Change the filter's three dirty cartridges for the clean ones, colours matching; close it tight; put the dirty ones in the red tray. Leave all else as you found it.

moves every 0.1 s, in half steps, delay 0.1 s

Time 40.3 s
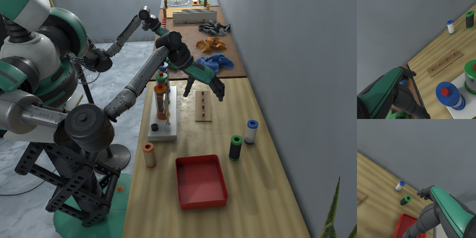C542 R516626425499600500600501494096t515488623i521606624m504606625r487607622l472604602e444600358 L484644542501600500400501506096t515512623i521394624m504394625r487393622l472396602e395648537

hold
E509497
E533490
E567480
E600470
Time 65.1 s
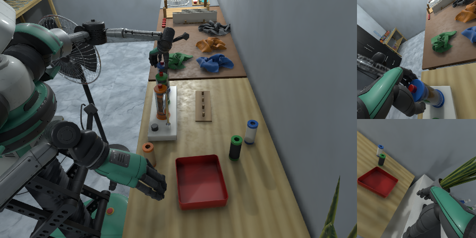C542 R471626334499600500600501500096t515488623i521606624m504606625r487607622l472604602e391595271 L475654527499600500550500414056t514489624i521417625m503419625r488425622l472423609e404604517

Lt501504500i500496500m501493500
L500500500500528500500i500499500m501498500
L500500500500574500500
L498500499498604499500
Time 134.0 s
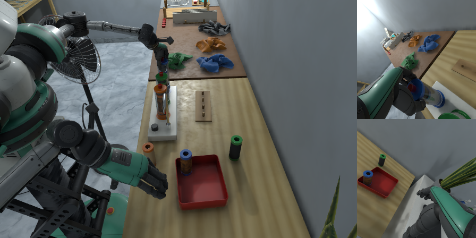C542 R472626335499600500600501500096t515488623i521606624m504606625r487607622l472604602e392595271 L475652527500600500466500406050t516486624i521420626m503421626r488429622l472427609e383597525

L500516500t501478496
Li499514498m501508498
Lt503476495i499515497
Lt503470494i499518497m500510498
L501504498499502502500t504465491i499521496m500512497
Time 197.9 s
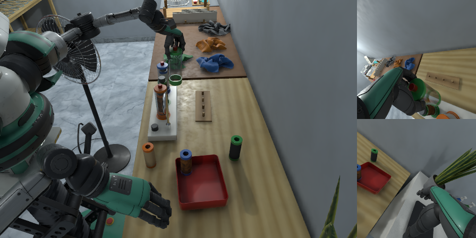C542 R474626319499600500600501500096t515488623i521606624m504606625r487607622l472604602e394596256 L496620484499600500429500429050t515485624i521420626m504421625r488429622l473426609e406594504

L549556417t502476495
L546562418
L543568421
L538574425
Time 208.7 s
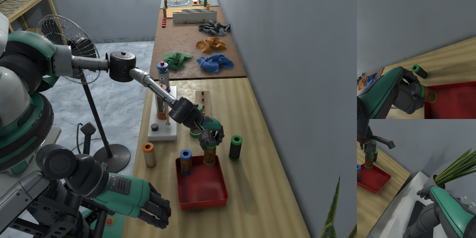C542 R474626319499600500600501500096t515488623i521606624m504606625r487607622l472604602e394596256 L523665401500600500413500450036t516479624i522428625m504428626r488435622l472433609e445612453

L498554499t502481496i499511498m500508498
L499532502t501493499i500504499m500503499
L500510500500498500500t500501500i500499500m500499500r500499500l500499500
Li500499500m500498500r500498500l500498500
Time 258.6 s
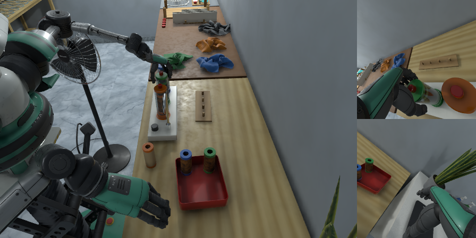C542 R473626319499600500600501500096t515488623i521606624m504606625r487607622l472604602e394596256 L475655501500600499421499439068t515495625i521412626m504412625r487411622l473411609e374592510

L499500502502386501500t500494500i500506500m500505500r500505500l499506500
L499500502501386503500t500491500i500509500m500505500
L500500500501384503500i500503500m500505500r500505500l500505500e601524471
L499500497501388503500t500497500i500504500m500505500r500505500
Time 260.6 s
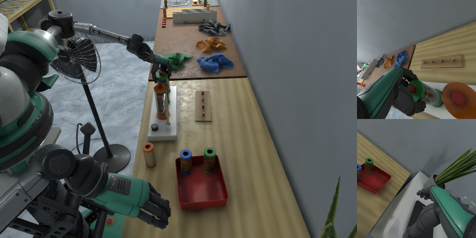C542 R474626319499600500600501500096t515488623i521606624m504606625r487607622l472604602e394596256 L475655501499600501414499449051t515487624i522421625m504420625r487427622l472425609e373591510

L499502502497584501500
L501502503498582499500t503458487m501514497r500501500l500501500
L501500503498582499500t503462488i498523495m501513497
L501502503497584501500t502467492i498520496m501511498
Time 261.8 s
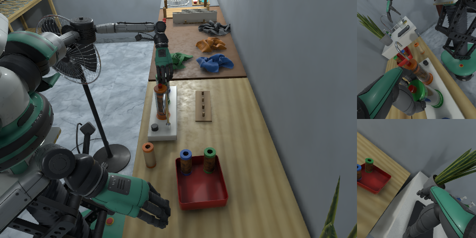C542 R473626319499600500600501500096t515488623i521606624m504606625r487607622l472604602e394596256 L475655502500600500500500600050t515486624i522421626m504420625r487428622l472426609e399598506

L504496497499574502500t500489498i499507499m501504499
L504496497499532502500t500502500i501500500m501500500
Lt499503500i501500500m501499500r500498500l500498500
L502496496500502500500t498503500i500499500m500498500r500497500l500497500
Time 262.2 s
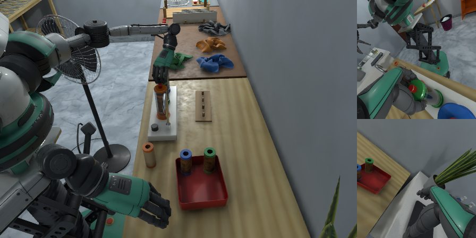C542 R474626319499600500600501500096t515488623i521606624m504606625r487607622l472604602e394596256 L475655502500600500551500586052t517486624i522419626m504419626r487428622l472426609e412599500

Lt499503500i499499500m500498500r500496500l500496500
Lt499506500i499495500m500495500r500494500l500494500
L500500500t499507500i499492500m500493500r500486500l500486500
Li499495500m500495500r500487500l501490500
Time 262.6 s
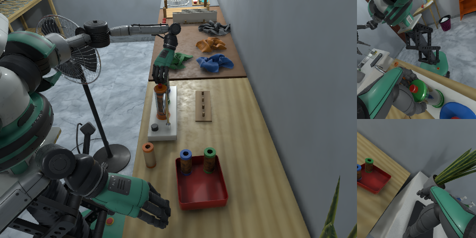C542 R474626319499600500600501500096t515488623i521606624m504606625r487607622l472604602e394596256 L475654501500600500552500585059t516490625i522417626m504416626r487424622l472422609e413599500

L499500502500486500500t500502500
L500500500500446500500l501499499
L498500499500408500500
L497500501501388498500
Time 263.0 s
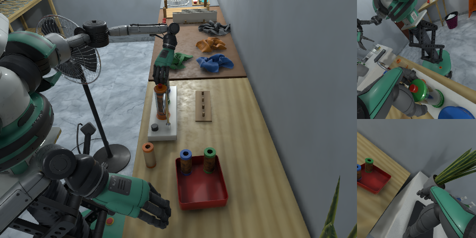C542 R474626319499600500600501500096t515488623i521606624m504606625r487607622l472604602e394596256 L475655501500600500537500593069t515495625i521412626m504412626r487411622l474414610e410599502

L497500501501384498500
L498498499501384498500
L499498497501388498500
L499498497499394497500
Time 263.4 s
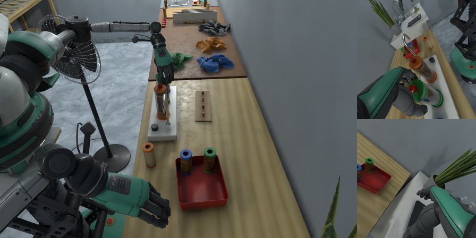C542 R473626319499600500600501500096t515488623i521606624m504606625r487607622l472604602e394596256 L475655502499600501458499591068t515495625i521412626m504412626r487411622l474413610e388596509

L498500499499398497500e422480505
L500500500501406498500
L501498498501414498500
L501496498501418498500
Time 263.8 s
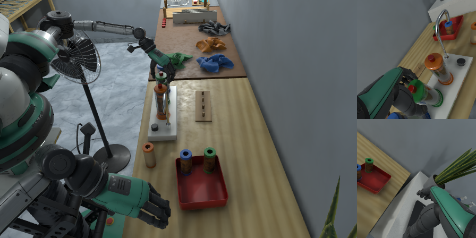C542 R473626319499600500600501500096t515488623i521606624m504606625r487607622l472604602e394596256 L475655502499600501408499538068t515495625i521412626m504412626r487411622l474413610e372591510

L501498498501418498500
L500500500500418500500
L502498501501414498500
L502498501501404498500
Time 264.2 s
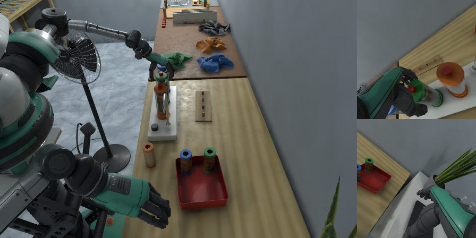C542 R474626319499600500600501500096t515488623i521606624m504606625r487607622l472604602e394596256 L475655501499600500402499480068t515495625i521412626m504412626r487411622l474413610e369589510

L502498501503394499500
L501498503502388501500
L502500501502386501500t500497500i500502500m500504500r500504500l499500499e595536493
L502500501502386501500t500491500i500508500m500505500r500505500l499501499
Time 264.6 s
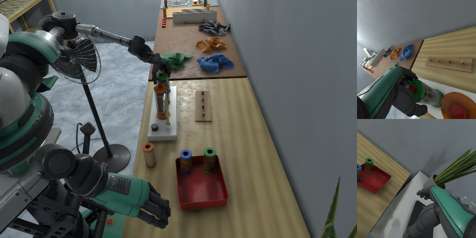C542 R474626319499600500600501500096t515488623i521606624m504606625r487607622l472604602e394596256 L475654502500600499450500414068t515495625i521412626m504412626r487411622l474413610e385595510

L500500500502386501500t500496500i500509500m500505500r500505500l499500499e603528475
L498502499501386503500t500496500i500504500m500505500r500505500l499498499
L501498498501398503500t500497500i500502500m500505500r500505500l499497498
L499500497501440503500i500500499l499497498
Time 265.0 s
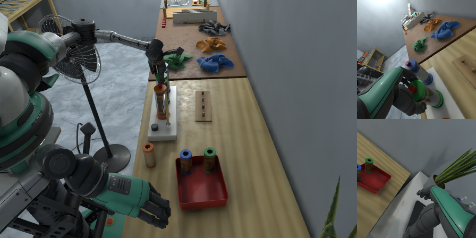C542 R474626319499600500600501500096t515488623i521606624m504606625r487607622l472604602e394595256 L475655502502600500520499402056t515490625i521419626m504417626r487417622l474417611e400600506

L497500496501480503500t500487499i500508499m500504499r500505500l499492498
Lt502467493i499519497m500509498r500504500l499494498
Lt505449481i499529494m500515496l499496499
L498498499t506443473i499534491m500518495l500501500
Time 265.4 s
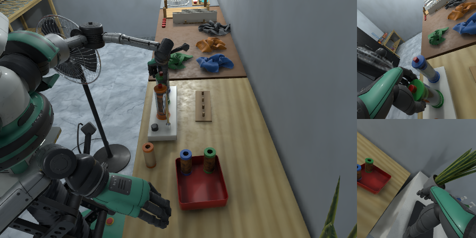C542 R474626319499600500600501500096t515488623i521606624m504606625r487607622l472604602e394595256 L475655502500600500545500411051t516486625i521420625m504419626r487423622l473413610e406602503

L498498499499514502500t505446476l500503501
L497498501497554501500t505449477i499535490m501521494r500505500l500502500
L496498503497592501500t503456483i499530493m501518496
L496500503498608499500t502463488i499526495m501516497l500499500
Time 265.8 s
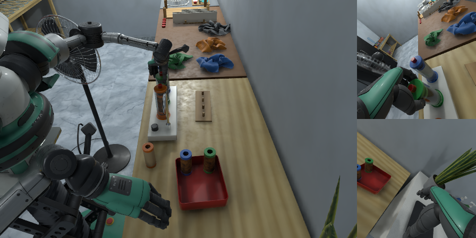C542 R474626319499600500600501500096t515488623i521606624m504606625r487607622l472604602e394595256 L475655501500600500521500402049t516483624i522419625m504419625r487426622l473415610e399600506

L498500504500612500500t501470492i498521497m500513498l500499500
L499500502499614502500t500477495i498516498m500510498l500499500
L499500502497614501500t500485498i499511499m500507499r500499500l500498499
L497500501497612501500t499490499i500509499m500506499e411472506
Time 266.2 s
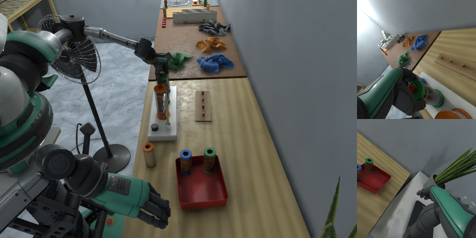C542 R473626319499600500600501500096t515488623i521606624m504606625r487607622l472604602e394595256 L475655501499600500452500412050t516485625i521420626m504420626r487428622l472414610e384595510

L497502501498608499500t499490499i500508499r500501500
L498502499498598499500t499486498i499509499r500501500l500501500
L497500501497590501500t500475495i499514498m501508498
L499500502497584501500t502461489i499522496m501512497l500502501
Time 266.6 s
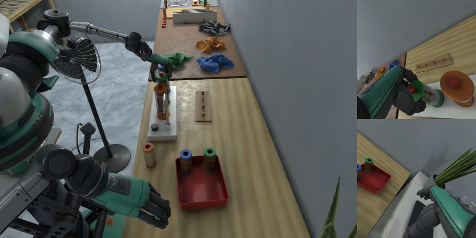C542 R474626319499600500600501500096t515488623i521606624m504606625r487607622l472604602e394596256 L475655501499600501404500471051t515487625i521421625m504421626r487428622l472412609e370590510

L499500502497582501500t504453484i499527494m501515496l500502501
L501500503497580501500t503455485i499526494
L501500503497586501500t503457486i499525494l501500500
L501500503498592499500t502461488i500523495m501513497l500499500
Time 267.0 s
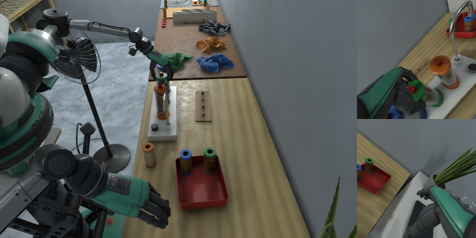C542 R473626319499600500600501500096t515488623i521606624m504606625r487607622l472604602e394596256 L475655501499600501404499529049t516485624i521421625m504421625r487428622l472414610e371590510

L504498502498594499500t500470493i500518497m501511498l500498499
L504498502497586501500t499477495i500515498m500509498l500498499
L504498500497574501500t499482497i499511499m500507499l500497499
L504498500498558499500t498486498i499510499m500506499e556510494
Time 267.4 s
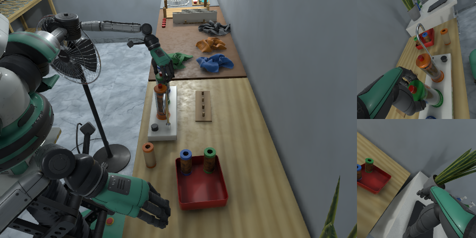C542 R473626319499600500600501500096t515488623i521606624m504606625r487607622l472604602e394596256 L475655502500600500442500581050t516486625i522421625m504421626r487428622l473414610e383594510

L503498499500548500500t497485498
L503498499500544500500t496478496i499513498m501507498
L503498499499544502500t497468493i499518497m501510498l500499500
L503498499499544502500t498459488i500524495m501512497
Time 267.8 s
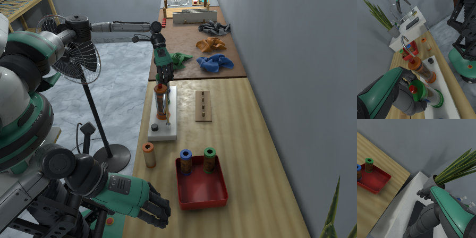C542 R474626319499600500600501500096t515488623i521606624m504606625r487607622l472604602e394596256 L475655502500600500475500597051t518487624i521421626m504421625r487428622l472411609e393596508

L503496499500544500500t497457487i500525495m501513497
L501496498500544500500t496458487l500501500
L501496498500538500500t495460488i500524495m501512497
Lt491465490i501522496m502511498
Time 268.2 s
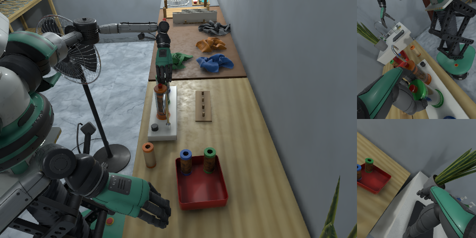C542 R474626319499600500600501500096t515488623i521606624m504606625r487607622l472604602e394596256 L475655502500600500505500600049t522485625i520420626m503422625r487428622l472411609e401598506

L499496497500510500500t486471492i502520496m502508498l500501500
Lt484476494i502517497m502507498
Lt483479495i502515498m502506499
Lt491488498i500508499m501503499
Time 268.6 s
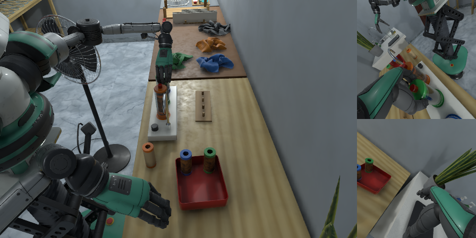C542 R474626319499600500600501500096t515488623i521606624m504606625r487607622l472604602e394596256 L475655502500600500513500599049t522485625i521420626m503422626r487428622l472413609e403598505

Lt502499500i499500500m500501500
Lt504500500i498499500m500500499r500499500l500498500
Lt503501500i499498500m500499500r500498500l500499500
Lt501501500i499498500m500498500r500497500l500498500
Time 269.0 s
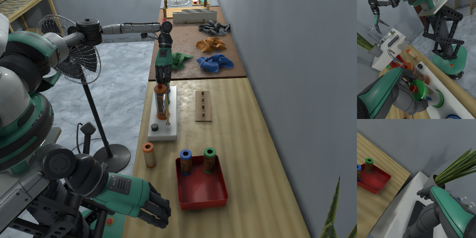C542 R474626319499600500600501500096t515488623i521606624m504606625r487607622l472604602e394596256 L475655501500600500514500599052t523488625i520419626m503421626r487428622l472412609e404598505

Lt500501500i500497500m500497500r500496500l500497499
Lt497508500i500492500m500493500r500489500l500492497
Lt494512500i501487500m501488500r500482500l500489495
Lt494510500i501490500l500492496
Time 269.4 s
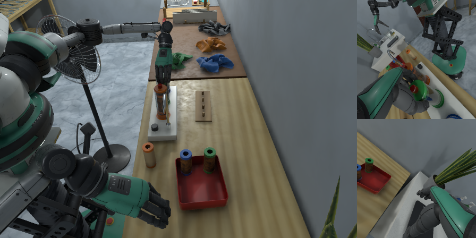C542 R474626319499600500600501500096t515488623i521606624m504606625r487607622l472604602e394596256 L475654501500600500515500599059t523490625i520415626m503418625r487422622l472408608e404598505

Lt495504500i501496500l500497499
Li501502500l500501501
Lt498499500l500503502
Ll500503502
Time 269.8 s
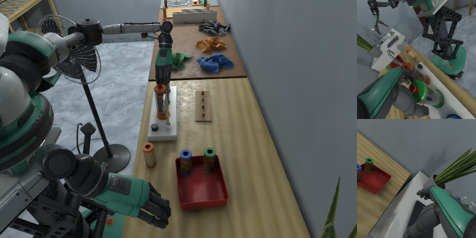C542 R474626319499600500600501500096t515488623i521606624m504606625r487607622l472604602e394596256 L475654501500600500515500599077t517499625i521406626m504408626r487407622l472401605e404598505

Ll500503502
L500490500l500503501
L500468500
L498448499500498500500
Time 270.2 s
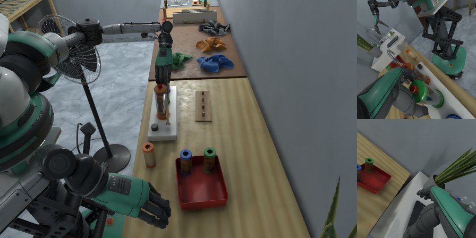C542 R474626319499600500600501500096t515488623i521606624m504606625r487607622l472604602e394596256 L475653501500600500515500599076t516499625i521407626m504408626r487407622l472406607e404598505

L498436495500496500500
L500436478500492500500
L502448450500484500500
L503466426500480500500
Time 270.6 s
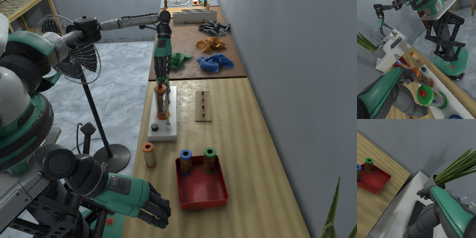C542 R474626319499600500600501500096t515488623i521606624m504606625r487607622l472604602e394596256 L475642500500600500511500599076t516499625i521407626m504408626r487407622l472406607e402596505

L500484413500478500500
L500498418500480500500
L501508429497484501500
L499510451497488501500
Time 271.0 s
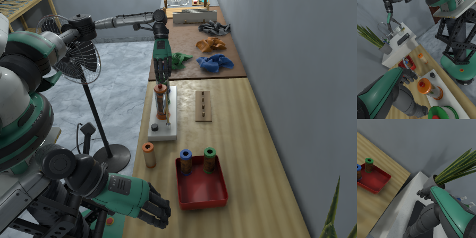C542 R474626319499600500600501500096t515488623i521606624m504606625r487607622l472604602e394596256 L475637483500600501497499600076t516499625i521407626m504408626r487407622l472406607e396595507

L501506476
hold
hold
hold
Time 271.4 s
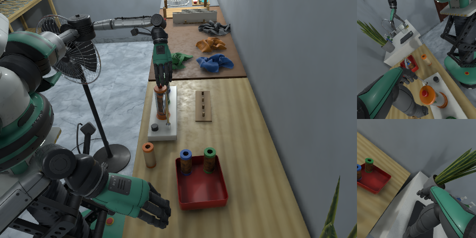C542 R474626319499600500600501500096t515488623i521606624m504606625r487607622l472604602e394596256 L476639476500600500491500600076t516499625i521407626m504408626r487407622l472406607e395595508

L499522502
L498542499
L498552499e497500501
L498552499
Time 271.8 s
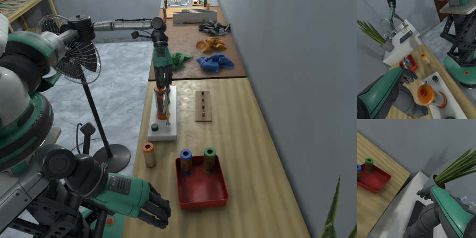C542 R474626319499600500600501500096t515488623i521606624m504606625r487607622l472604602e394596256 L475644476499600500491500600076t516499625i521407626m504408626r487407622l472406607e395596508

L498548499
L498542499500504500500
L500524500500530500500
L500508500500558500500t499499500i500501500m500503500r500502500l500505502
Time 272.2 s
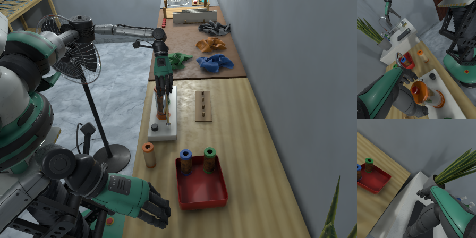C542 R474626319499600500600501500096t515488623i521606624m504606625r487607622l472604602e394595256 L475653476499600500492500600076t516499625i521407626m504408626r487407622l472406607e396597507

L501500498500572500500t499497500i500504500m500505500r500504500
L501498498500568500500r500504500
L500498500500544500500t500497500i500504500m500503500r500504500
L500498500t500497500i500503500m500502500
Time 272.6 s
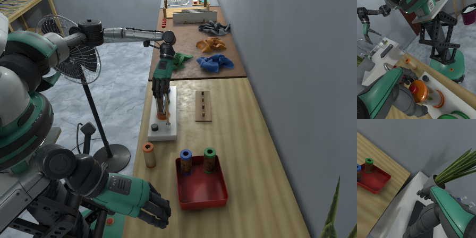C542 R474626319499600500600501500096t515488623i521606624m504606625r487607622l472604602e394595256 L475655476500600500537500593070t515497625i521411626m504412626r487411622l472411609e407599503

Lt500497500
Lt500495500i500502500m500502500r500504500l501503500
Lt502474497i499513499m500508499r500506500l501505500
Lt500498500i500504500m500505500r500504500l500504500
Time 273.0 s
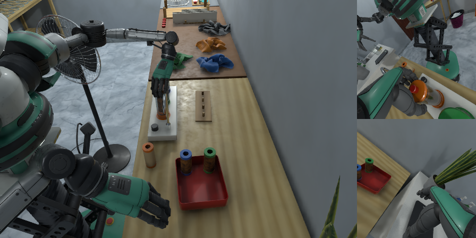C542 R473626319499600500600501500096t515488623i521606624m504606625r487607622l472604602e394595256 L475654476500600500544500590062t515492625i521414626m504414626r487415622l473413609e408599502

Li500504500m500505500r500505500l500504500
Li501500500m500505500r500505500l500504500
Lt501484498i500508499m500504499r500506500l500505500
Lt503458489i499521497m500509498
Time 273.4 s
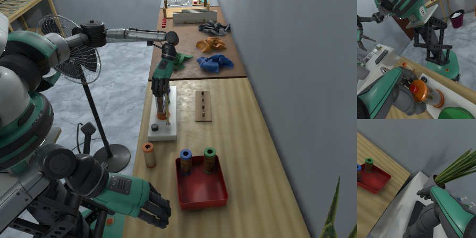C542 R474626319499600500600501500096t515488623i521606624m504606625r487607622l472604602e394595256 L475654476500600500544500590055t515490625i521419626m504422625r487421622l473419609e408599502

Lt507440473i499532491m501515495
Lt508440471i499533490m501517495
Lt507444475i499535490m501519495r500502500l500502500
Lt506451480i499530492m500518495r500504500l500504500
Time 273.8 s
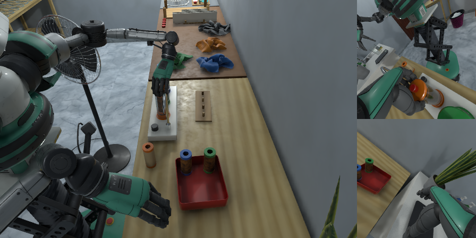C542 R474626319499600500600501500096t515488623i521606624m504606625r487607622l472604602e394595256 L476654477500600500543500590048t514484624i522420625m504421625r487424622l472422609e409599502

Lt505458485i499526494m500514497
Lt504465490i499522496m500511498
L499498497500498500500t503473494i499517498m501509499
L499500497500484500500t502481497i499512499m501507499
L499500497500468500500t502490499i499508499m500504499
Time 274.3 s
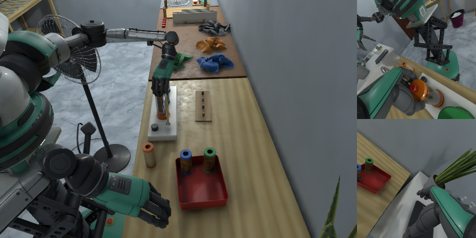C542 R474626319499600500600501500096t515488623i521606624m504606625r487607622l472604602e394595256 L476654476500600500543500590049t514485624i522420626m504421625r487428622l472425609e408599502

L498500499500460500500t503492499i499506499
L498500499500458500500t506493499m500503499
L498500499500458500500t509487499i498508499m500505499
L497500501500458500500t511476497i498513499m500506499
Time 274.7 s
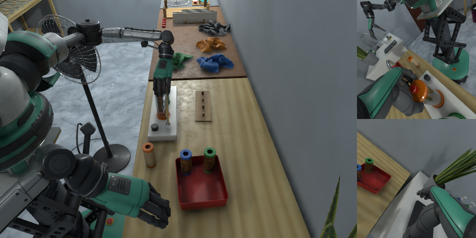C542 R474626319499600500600501500096t515488623i521606624m504606625r487607622l472604602e394595256 L476654476500600500519500598050t509487624i522421625m504423625r487428622l472425609e403599505

L496498500500458500500t512464491i498519496m500509498
L491498500500454500500t514461489i499521496
L492500498500436500500t515465491i499519496
L493500497502416501500t517470494i498516498m500506499
